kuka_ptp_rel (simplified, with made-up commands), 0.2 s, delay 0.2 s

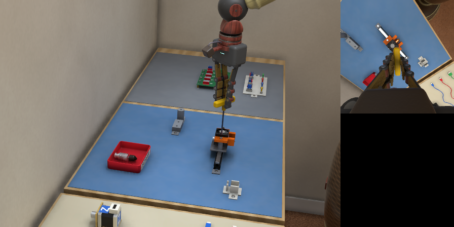R joints -30 4 24 90 0 62 145, 502 273 197, 0 -1 -100, -91 42 0, 14. Torso joints 136. Camera 54 1682 844, 36 -83 -43, -91 -42 4

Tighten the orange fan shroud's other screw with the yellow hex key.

PTP_REL {A1 0.48, A2 -0.35, A3 -0.01, A4 0.24, A5 -0.09, A6 -0.02, A7 -23.49}
GRIP(0.3)
